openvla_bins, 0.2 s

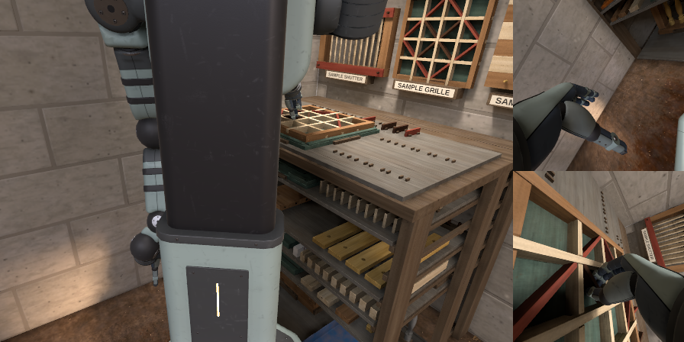R 132 -186 1129, 21 89 41, 17 -44 88, 6, tips 12 29 105, 20 48 105, 5 48 105, -8 36 47. L -305 296 955, -5 89 46, 35 45 -82, 81, tips 13 10 103, 18 -89 104, 3 -89 105, -11 -90 102. Base. Camera 1150, 3 -92 -40

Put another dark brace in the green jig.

128 128 128 128 128 128 30 128 125 128 128 131 128 128 131 128 128 128 128 128 128 128 128 128 128 255 128 128 128 128 128 128 128 128 128 128 128 128 128 128 128
